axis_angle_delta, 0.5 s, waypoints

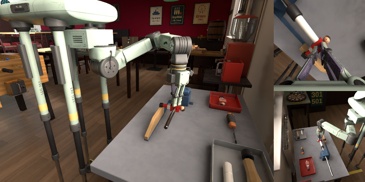R 594 8 876, 0 0 -100, 80 -60 0, 8. Base. Camera 700 -639 1177, -39 85 -36, 91 41 -1

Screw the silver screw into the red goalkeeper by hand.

position: -0.2 0.7 0.0; rotation: 0.00 0.00 -1.00 68.8; gripper: 0.5
base: 0.0 0.0 0.0
